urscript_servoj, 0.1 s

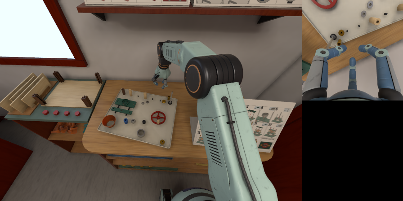R joints -16 45 62 -2 61 -10, 633 180 159, 10 3 -99, 89 45 10, 36, tips 0 -26 147, 22 13 146, -22 13 146. Torso joints 304. Base. Camera 46 214 701, 63 3 -77, 5 -100 0
servoj([-0.2762, 0.7925, 1.0808, -0.0304, 1.0720, -0.1802])
rq_move(191)
set_thumb([0.000, -0.026, 0.147])
set_index([0.022, 0.013, 0.146])
set_middle([-0.022, 0.013, 0.146])
set_torso([0.304])
set_base([0.000, 0.000, 0.0000])

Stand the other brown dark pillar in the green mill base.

servoj([-0.3360, 0.9235, 0.9027, -0.0326, 1.1135, -0.1370])
